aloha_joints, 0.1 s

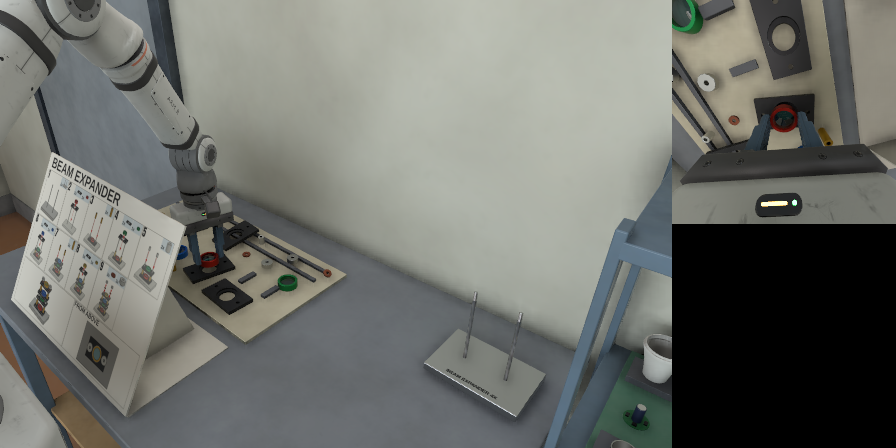R joints -23 49 98 -1 33 127, 575 212 48, -1 -1 -100, -97 25 1, 38. Torso joints 558. Base. Camera 93 -557 629, 65 57 -51, 66 -75 0
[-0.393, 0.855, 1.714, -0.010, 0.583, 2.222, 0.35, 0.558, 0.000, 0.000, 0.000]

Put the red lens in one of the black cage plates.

[-0.394, 0.859, 1.714, -0.010, 0.579, 2.222, 0.00, 0.558, 0.000, 0.000, 0.000]
